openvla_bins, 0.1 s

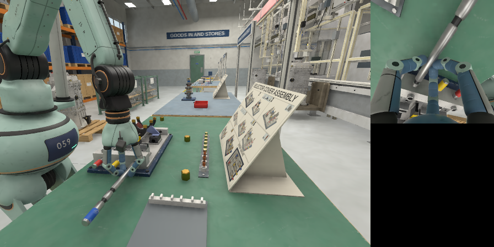R -173 137 491, 0 96 27, -99 -4 14, 8, tips 0 -19 146, 6 6 141, -5 6 141. Base. Camera 1120, -2 -96 -29

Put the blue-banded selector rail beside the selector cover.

128 128 128 128 128 128 0 128 128 128 128 128 128 128 128 128 128 128 128
